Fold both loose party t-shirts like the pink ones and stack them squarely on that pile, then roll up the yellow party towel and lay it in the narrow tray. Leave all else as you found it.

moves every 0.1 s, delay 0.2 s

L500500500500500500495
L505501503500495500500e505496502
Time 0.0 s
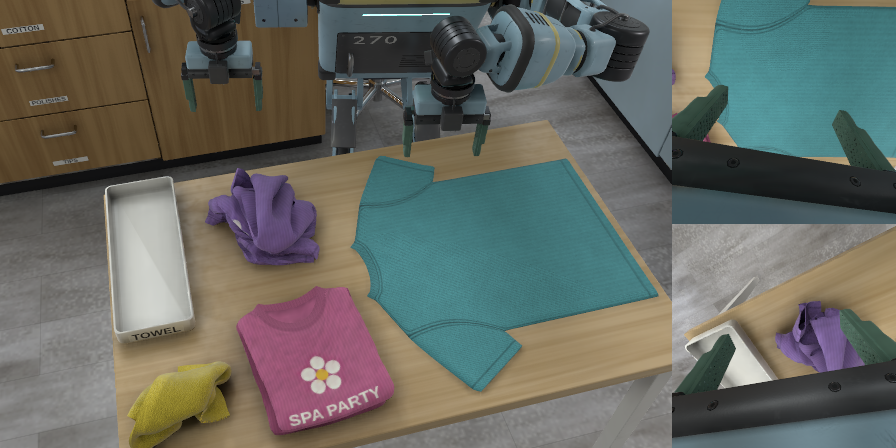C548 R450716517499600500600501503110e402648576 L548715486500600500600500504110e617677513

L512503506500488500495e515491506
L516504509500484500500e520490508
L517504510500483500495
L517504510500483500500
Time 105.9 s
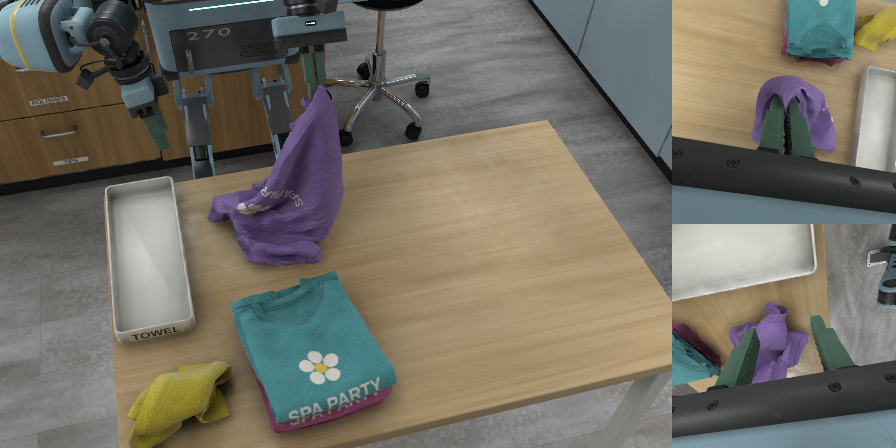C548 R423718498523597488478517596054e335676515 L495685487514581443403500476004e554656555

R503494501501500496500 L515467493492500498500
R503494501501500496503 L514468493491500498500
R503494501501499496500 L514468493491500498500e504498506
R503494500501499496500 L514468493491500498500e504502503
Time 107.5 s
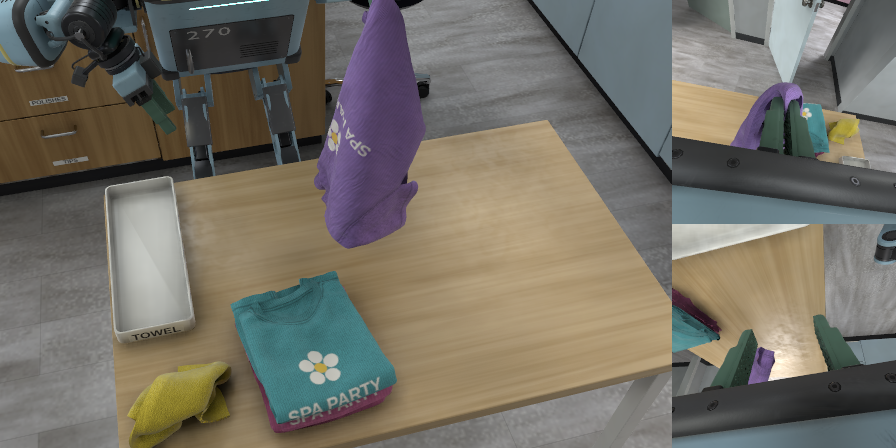C548 R428709499545589494480516597060e330678519 L517637477522543412403500476004e560652563

hold
hold
B502502500
B504506500
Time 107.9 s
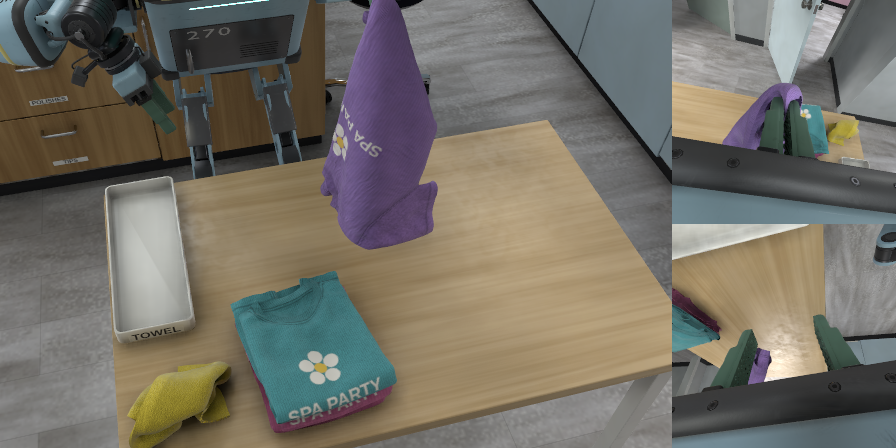C548 R428709499545589494480516597060e330678519 L517637477522542412403500476004e560652563

B508511500
B512517500
B515522501
L502501499 B518526501
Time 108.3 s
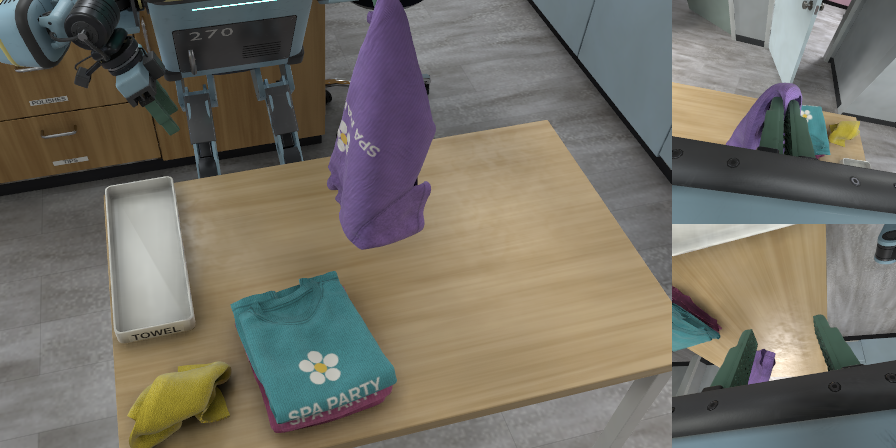C548 R431709498545589494480517597060e335678517 L520636476522542412403500476004e565652561

B521529500
B523532500
B524534501
B524536501
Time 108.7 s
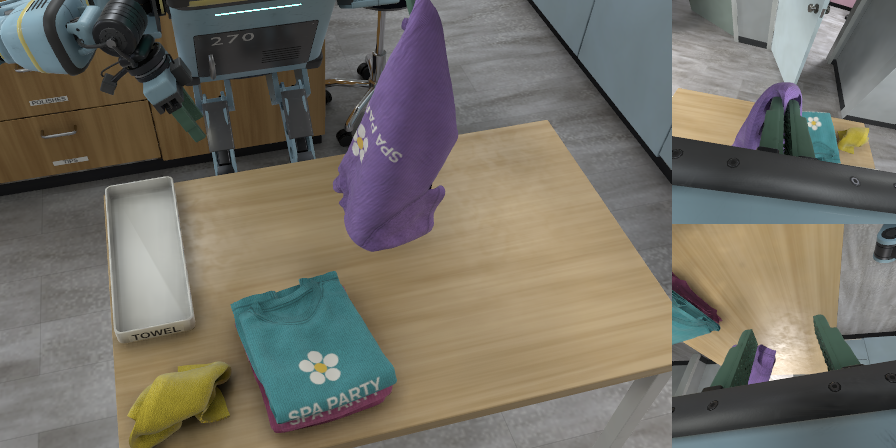C548 R443709493545589494480517597060e345678513 L532637472522542412403500476004e575652557

B525537500
B525536500
B524534501
B522532501
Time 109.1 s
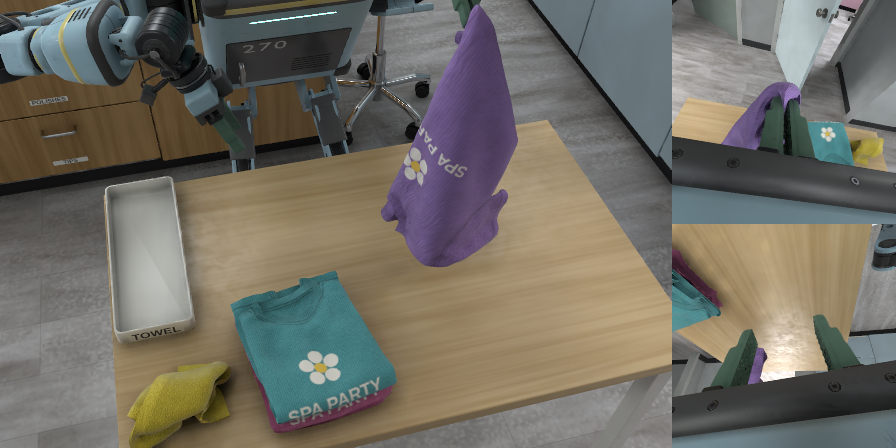C548 R461709487545589494480516597060e363678506 L550637465522542412403500476004e593652551

B521530500
B518526500
B515522500
B512517500
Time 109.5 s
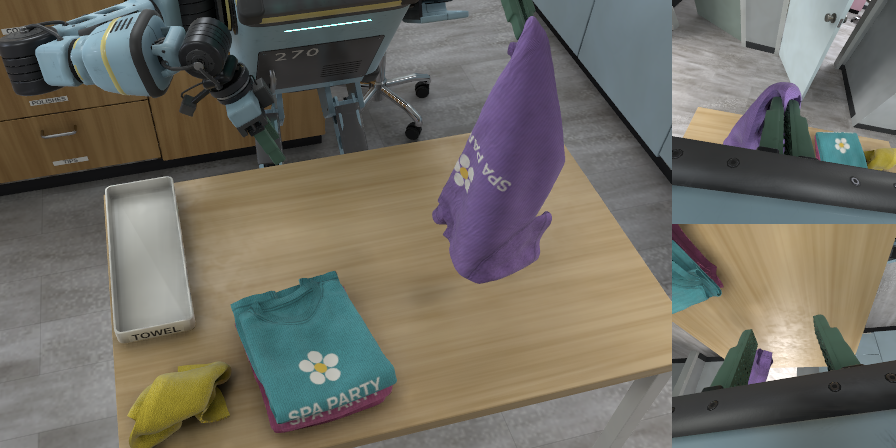C548 R479709480545589494479516596060e383678498 L569637458522542412403500476004e613652544

B509513500
B505507501
hold
hold
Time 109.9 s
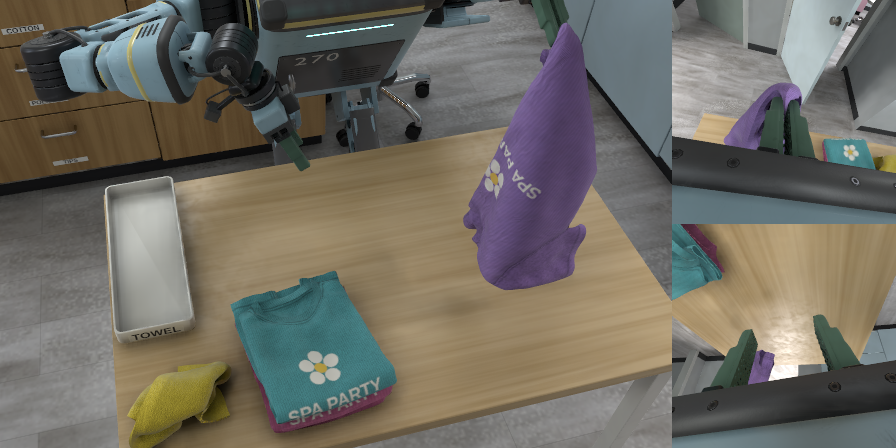C548 R487709477545589494479516596060e390678496 L577637455522542412403500476004e619652541

hold
hold
hold
hold
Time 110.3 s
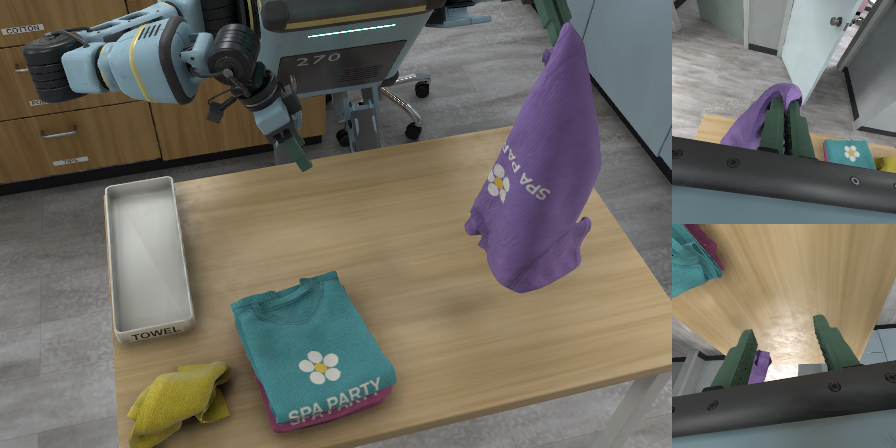C548 R487709477545589494479516596060e389678496 L576637456522542412403500475004e619652542

hold
hold
hold
hold
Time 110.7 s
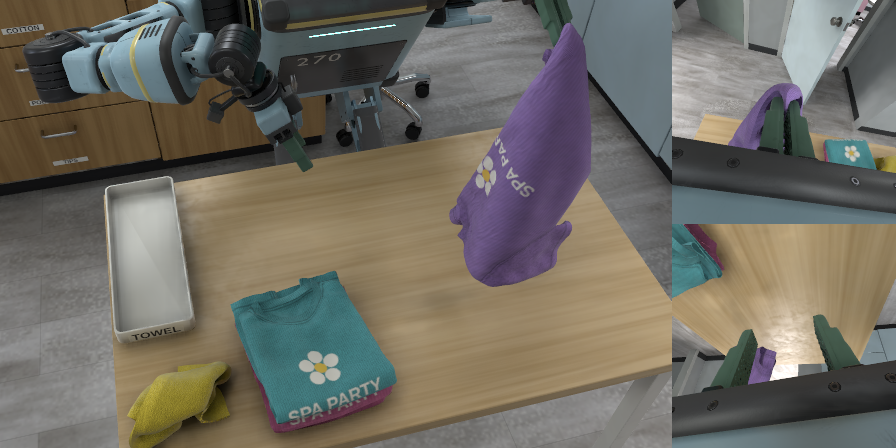C548 R487709477545589494479516596060e389678496 L577637455522542412403500475004e619652542

hold
hold
hold
hold
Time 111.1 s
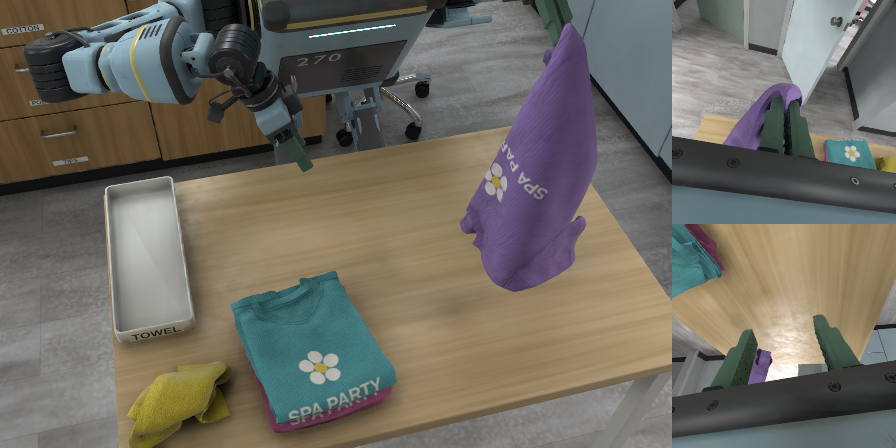C548 R487709477545589494479516596060e389678496 L577637455522542412403500475004e619652541

hold
hold
hold
hold
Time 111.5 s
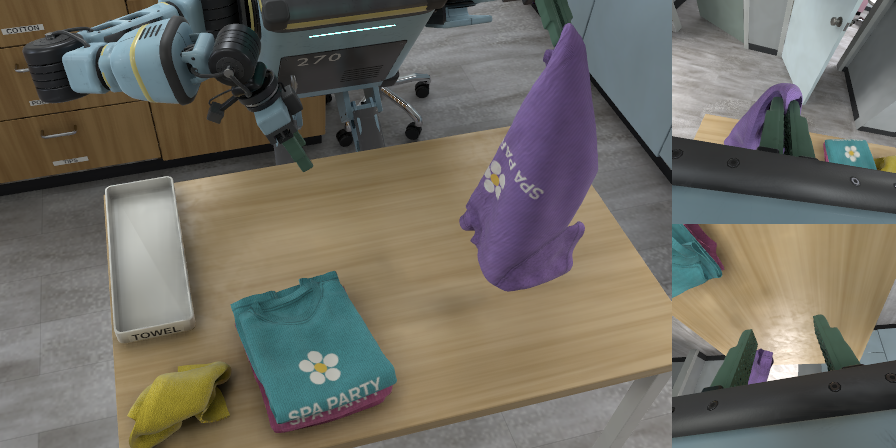C548 R487709477545589494479516596060e389678496 L577637455522542412403500475004e619652541

hold
hold
hold
hold
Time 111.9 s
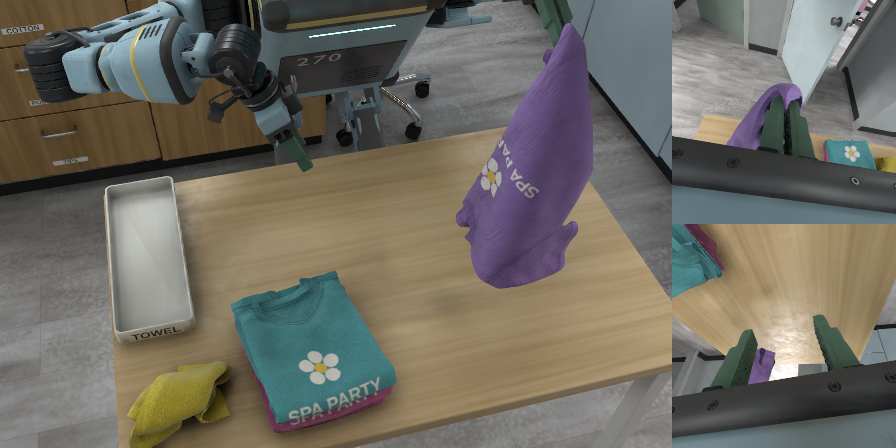C548 R487709477545589494479516596060e389678496 L577637455522542412403500475004e619652541

hold
hold
hold
hold
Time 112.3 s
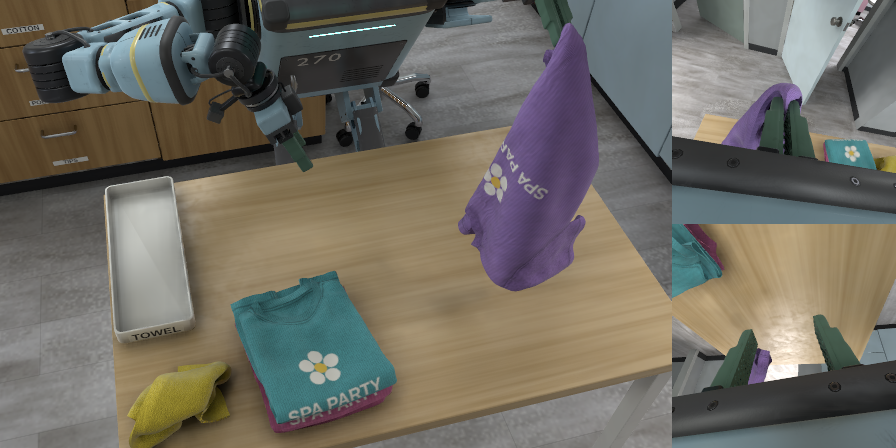C548 R487709477545589494479516596060e389678496 L577637455522542412403500475004e619652541

hold
hold
hold
hold
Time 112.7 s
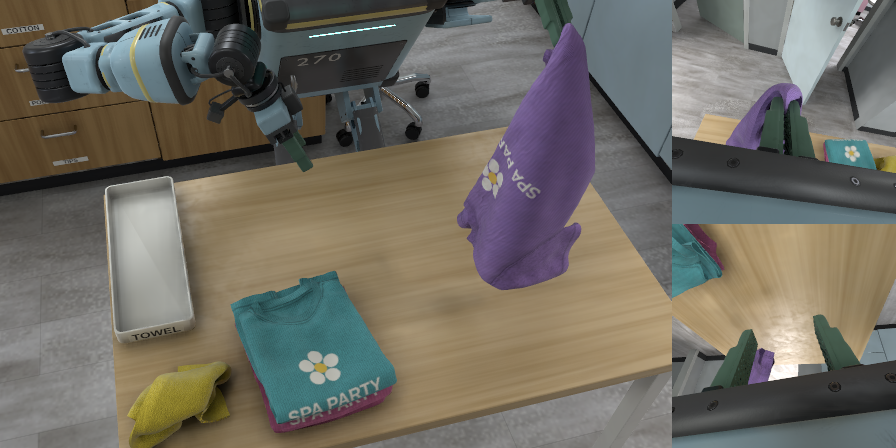C548 R487709477545589494479516596060e389678496 L577637455522542412403500475004e619652541

hold
hold
hold
hold
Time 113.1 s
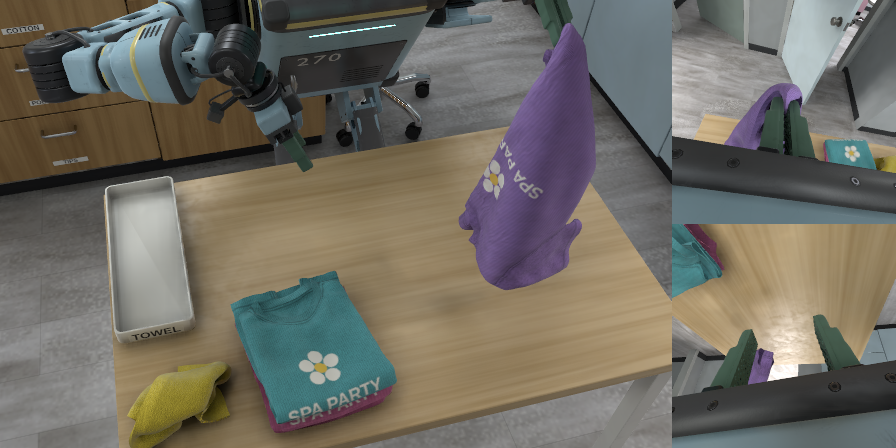C548 R487709477545589494479516596060e389678496 L577637455522542412403500475004e619652541

hold
hold
hold
hold
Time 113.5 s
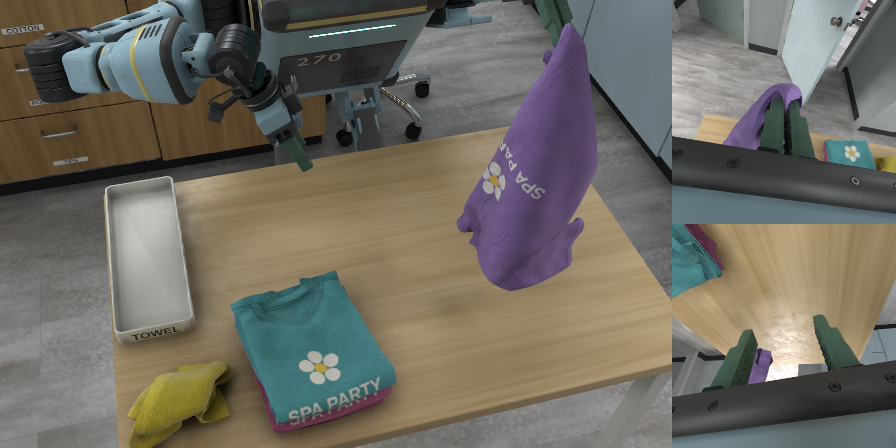C548 R487709477545589494479516596060e389678496 L577637455522542412403500475004e619652541

hold
hold
hold
hold
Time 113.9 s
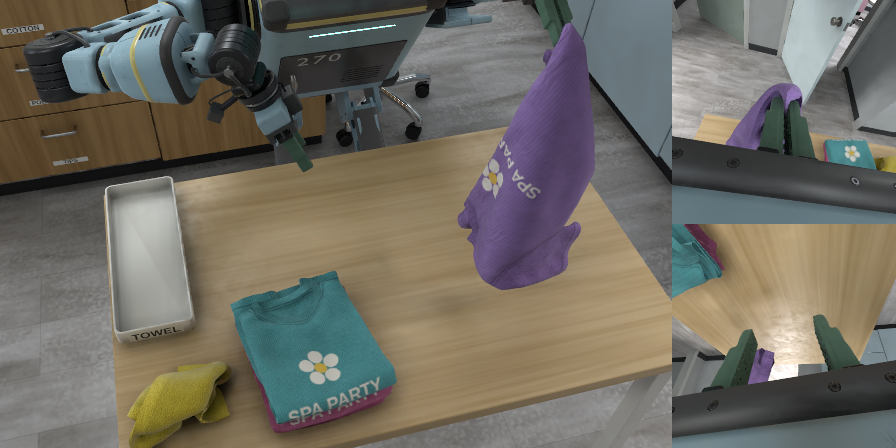C548 R487709477545589494479516596060e389678496 L577637455522542412403500475004e619652541

hold
hold
hold
hold
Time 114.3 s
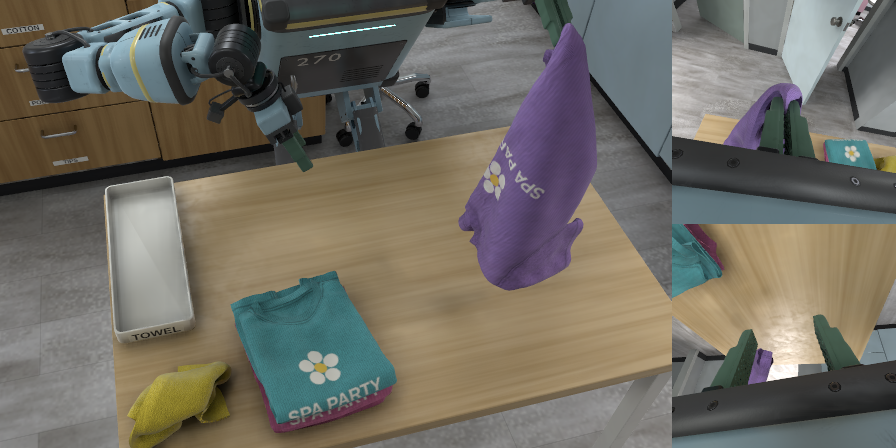C548 R487709477545589494479516596060e389678496 L577637455522542412403500475004e619652541

hold
hold
hold
hold
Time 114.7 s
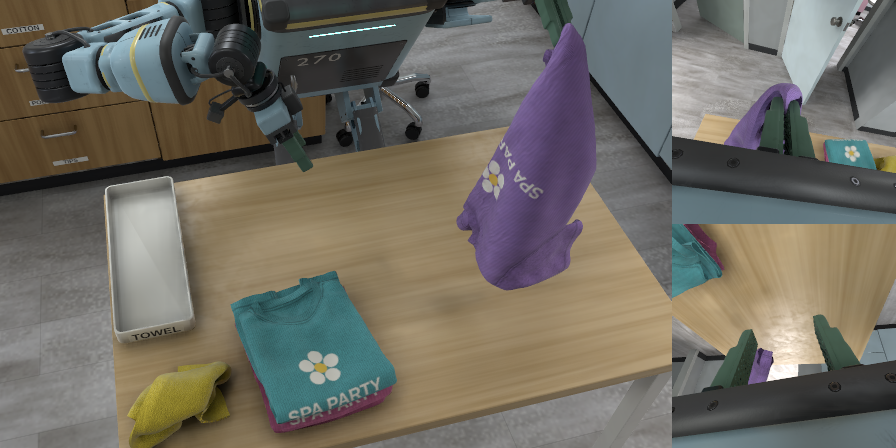C548 R487709477545589494479516596060e389678496 L577637455522542412403500475004e619652541

hold
hold
hold
hold
hold
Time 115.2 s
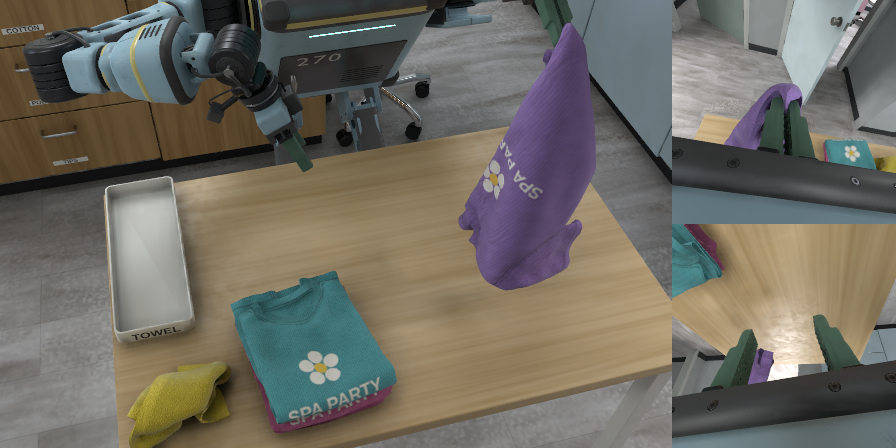C548 R487709477545589494479516596060e389678496 L577637455522542412403500475004e619652541

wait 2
R506495500501503495504
R512489501501506490508
R515486501501507487500
R517485501502507487504
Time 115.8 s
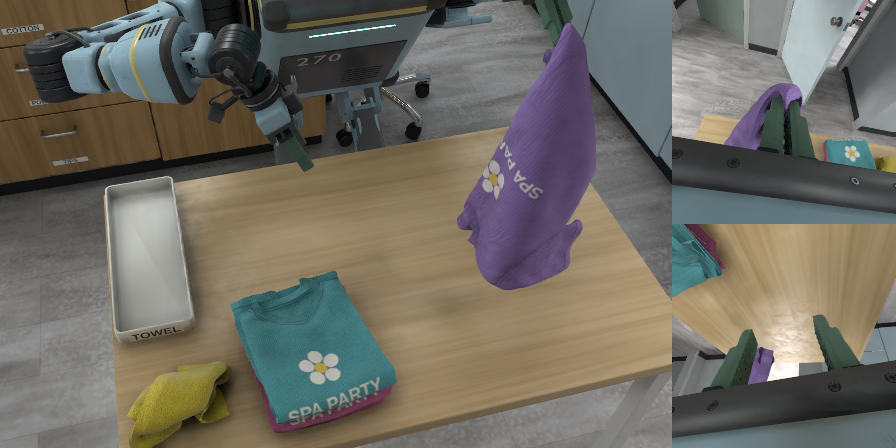C548 R489708477549587494483517597067e389678496 L577637455522542412403500475004e619652541

R518484500502506487500
R519482500501506488504
R520481501501507488500
R521480502501507487504
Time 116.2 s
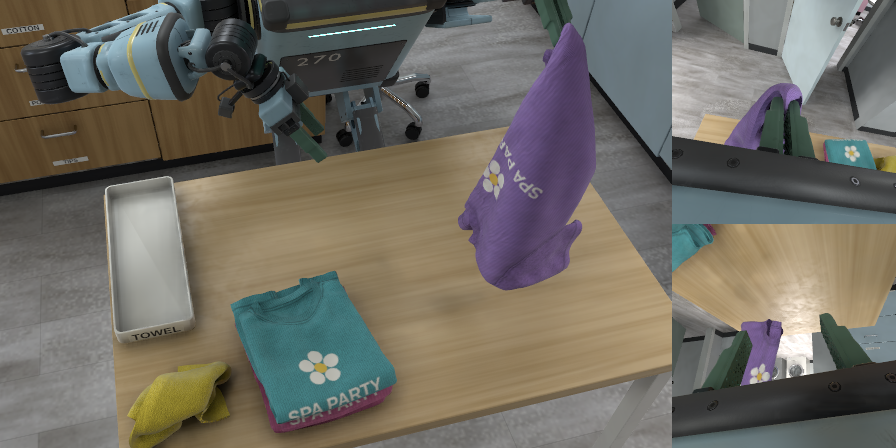C548 R496702477562578490495517598072e388679496 L577637455522542412403500475004e619652542

R521480501502507487500e504495498
R520480501502507487503
R520480501501506488500
R520480500501506488504
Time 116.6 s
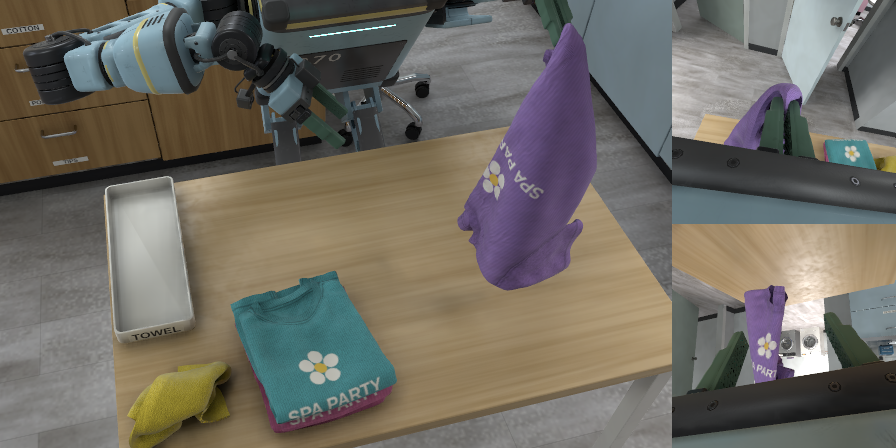C548 R505693477574565484508514599080e390678495 L577637455522542412403500475004e619653541

R520481500501507487500
R518482500502507487504
R517482501502507488500
R516483500501507488504
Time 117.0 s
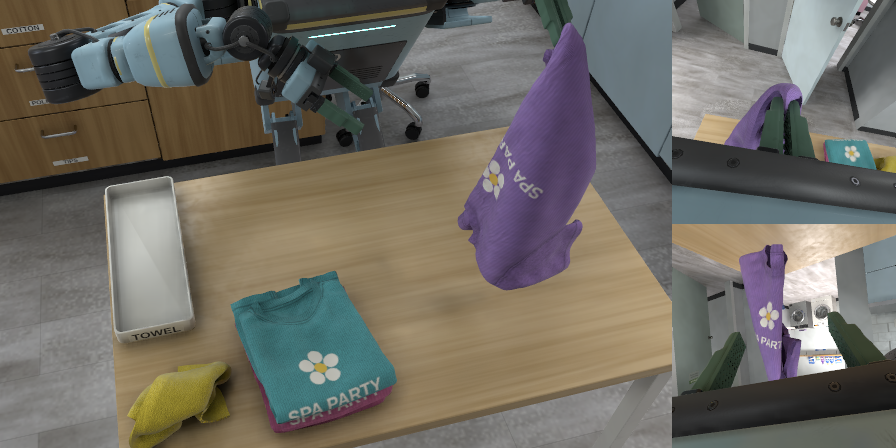C548 R514684477584549476522509597091e394676492 L577637455522542412403500475004e619653541

R514485500501507487500
R511488500502506488500
R506492500501504492500
hold
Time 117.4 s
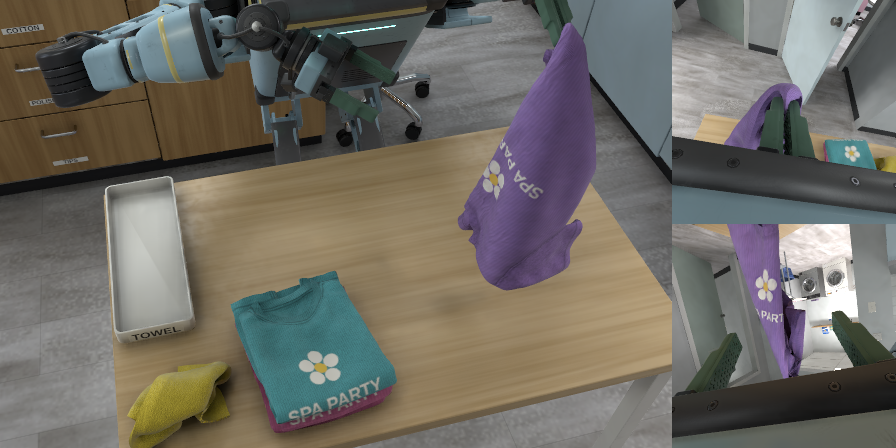C548 R520678477588535469532503595095e397677490 L577637455522542412403500475004e619653541

hold
hold
hold
R510501501500502500497e511496494
R521502502500505500496e525493487
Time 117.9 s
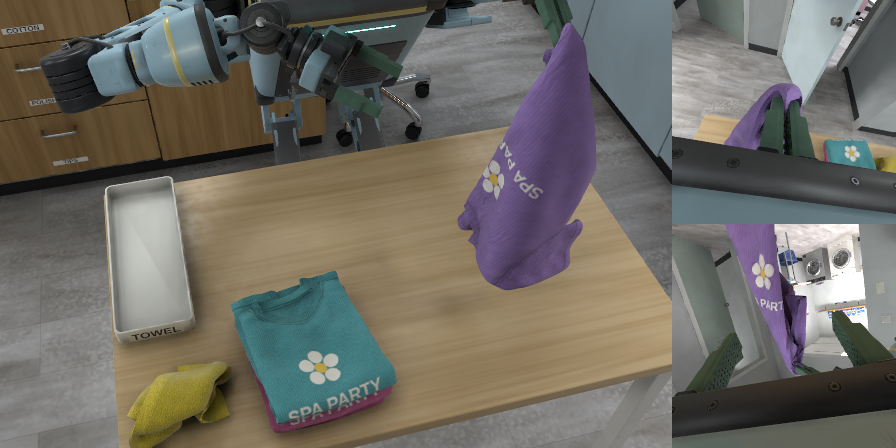C548 R522675477589529466536500593095e398678489 L577637455522542412403500475004e619653541

R528502502500507500500
R531502503500507499500
R533502504499507499500
R534503504499507499496
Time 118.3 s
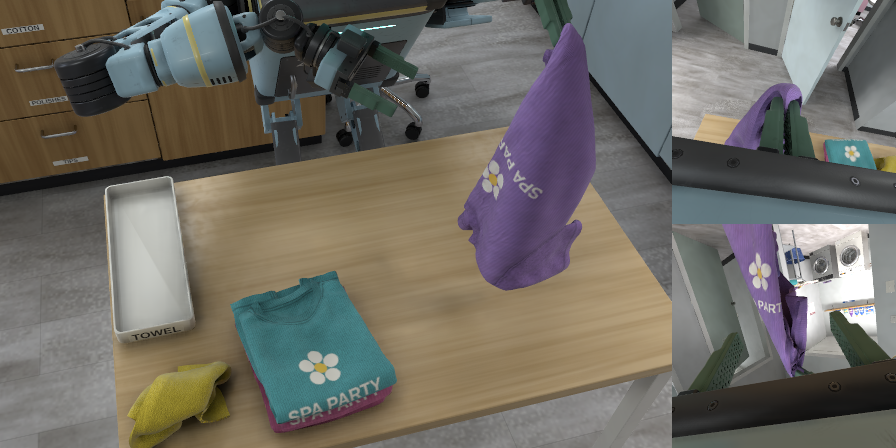C548 R531676478587529460542500591091e412676483 L577637455522542412403500475004e619652541

R536503504499507499500e549494490
R537502503500507499497e550492494
R537502504500506499500e548493497
R535503504499506500500
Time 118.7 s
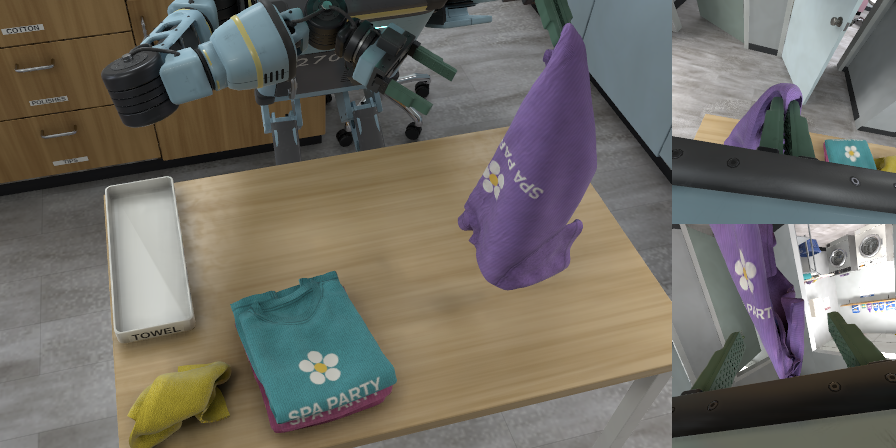C548 R545677480583527451550500586087e428675479 L577637455522542412403500475004e619652541

R533502504499507500500
R531502504500507499496
R528502503500506499500
R522502502499506499500e531497507
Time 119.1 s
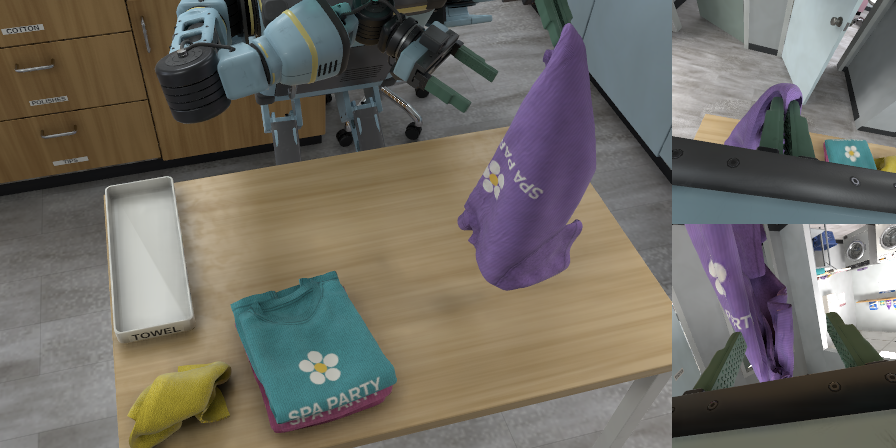C548 R560678481578527443559500581084e449672478 L577637455522542412403500475004e619652542

R512501501e517496505
R504500501500501500500
R500499500
hold
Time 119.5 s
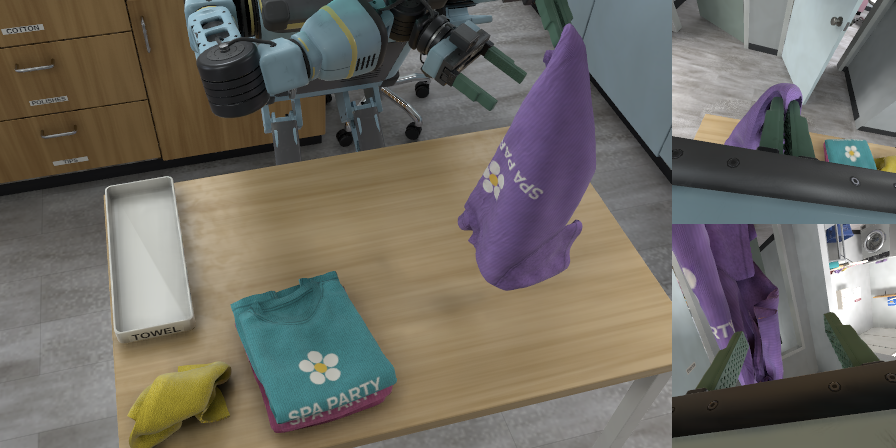C548 R570679482573525437565500576080e462671481 L577637455522542412403500475004e619652541

hold
hold
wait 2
R500500500500501500493
R504498497499505499500
